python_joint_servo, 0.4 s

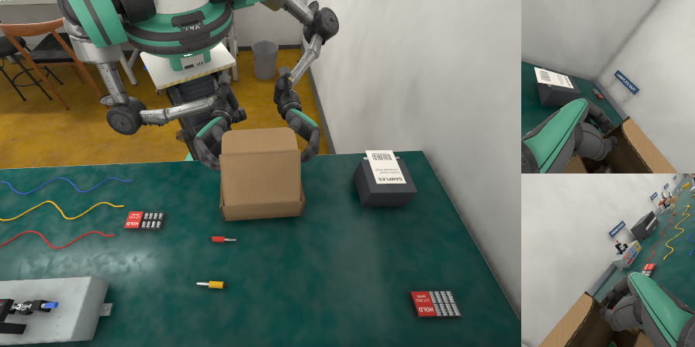R joints 14 12 -57 113 -72 -102 156, 452 -91 137, 98 -4 -20, -3 -100 4, 0, tips 15 37 124, 21 52 125, 4 51 126, -12 48 122, -28 49 110. L joints 32 54 -61 122 -36 -46 170, 525 83 141, 61 -76 -21, -79 -62 -3, 13, tips 15 -33 124, 18 -61 126, 5 -60 125, -12 -56 121, -27 -55 109. Torso joints 242. Base. Camera 823 -184 606, -51 28 -81, 50 87 -1
right.servo_j([0.246, 0.212, -0.994, 1.975, -1.265, -1.775, 2.722])
right.gripper.move(0.000)
right.move_thumb(0.015, 0.037, 0.124)
right.move_index(0.021, 0.052, 0.125)
right.move_middle(0.004, 0.051, 0.126)
right.move_ring(-0.012, 0.048, 0.122)
right.move_little(-0.028, 0.049, 0.110)
left.servo_j([0.566, 0.939, -1.060, 2.126, -0.628, -0.801, 2.965])
left.gripper.move(0.013)
left.move_thumb(0.015, -0.033, 0.124)
left.move_index(0.018, -0.061, 0.126)
left.move_middle(0.005, -0.060, 0.125)
left.move_ring(-0.012, -0.056, 0.121)
left.move_little(-0.027, -0.055, 0.109)
torso.move(0.242)
base.move(0.000, 0.000, 0.000)

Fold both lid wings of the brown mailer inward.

right.servo_j([0.246, 0.214, -0.993, 1.970, -1.252, -1.763, 2.722])
right.move_thumb(0.015, 0.058, 0.115)
right.move_index(0.020, 0.041, 0.121)
right.move_middle(0.005, 0.044, 0.122)
right.move_ring(-0.012, 0.046, 0.120)
left.servo_j([0.563, 1.152, -0.938, 2.243, -0.269, -0.622, 2.636])
left.gripper.move(0.054)
left.move_thumb(0.015, -0.013, 0.124)
left.move_index(0.020, -0.082, 0.124)
left.move_middle(0.004, -0.081, 0.125)
left.move_ring(-0.013, -0.079, 0.122)
left.move_little(-0.028, -0.083, 0.109)
